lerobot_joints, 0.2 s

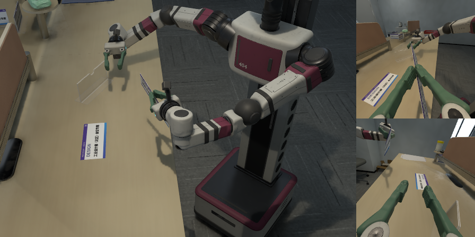R joints -30 77 65 0 74 -113, 338 -523 158, 75 63 -20, 62 -78 -9, 35. L joints 71 -9 28 -94 91 -73, 462 -186 239, -42 -88 -20, -90 37 23, 0. Torso joints 634. Camera 1232 529 1043, -59 -47 -65, -62 78 0
{"right_j1.pos": -30.3, "right_j2.pos": 77.5, "right_j3.pos": 65.2, "right_j4.pos": 0.1, "right_j5.pos": 74.2, "right_j6.pos": -113.1, "right_grip.pos": 35, "left_j1.pos": 70.8, "left_j2.pos": -8.8, "left_j3.pos": 27.8, "left_j4.pos": -94.3, "left_j5.pos": 91.0, "left_j6.pos": -73.5, "left_grip.pos": 0, "t1.pos": 634.5}

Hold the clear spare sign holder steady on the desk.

{"right_j1.pos": -33.1, "right_j2.pos": 78.3, "right_j3.pos": 59.2, "right_j4.pos": 5.0, "right_j5.pos": 70.5, "right_j6.pos": -115.6, "right_grip.pos": 35, "left_j1.pos": 70.9, "left_j2.pos": -8.8, "left_j3.pos": 27.6, "left_j4.pos": -94.3, "left_j5.pos": 90.9, "left_j6.pos": -73.6, "left_grip.pos": 0, "t1.pos": 634.4}
